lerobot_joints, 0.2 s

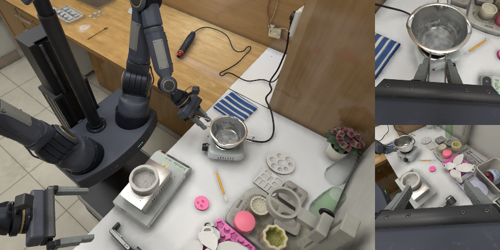R joints 7 -4 -22 95 37 79 85, 410 -300 331, 45 69 -57, 84 -55 0, 110. L joints -54 1 -50 148 55 -32 126, 391 251 125, 73 17 -66, 23 -97 0, 34. Torso joints 399. Camera 744 -323 965, -38 49 -79, 79 61 0
{"right_j1.pos": 6.8, "right_j2.pos": -4.2, "right_j3.pos": -22.1, "right_j4.pos": 95.3, "right_j5.pos": 36.9, "right_j6.pos": 78.8, "right_j7.pos": 84.6, "right_grip.pos": 100, "left_j1.pos": -54.1, "left_j2.pos": 1.3, "left_j3.pos": -49.8, "left_j4.pos": 147.6, "left_j5.pos": 55.3, "left_j6.pos": -31.6, "left_j7.pos": 125.6, "left_grip.pos": 31, "t1.pos": 399.4}

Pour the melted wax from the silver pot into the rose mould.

{"right_j1.pos": 6.8, "right_j2.pos": -4.2, "right_j3.pos": -22.1, "right_j4.pos": 95.3, "right_j5.pos": 36.9, "right_j6.pos": 78.8, "right_j7.pos": 84.6, "right_grip.pos": 100, "left_j1.pos": -54.0, "left_j2.pos": 1.4, "left_j3.pos": -49.8, "left_j4.pos": 147.6, "left_j5.pos": 55.4, "left_j6.pos": -31.5, "left_j7.pos": 125.5, "left_grip.pos": 0, "t1.pos": 399.4}
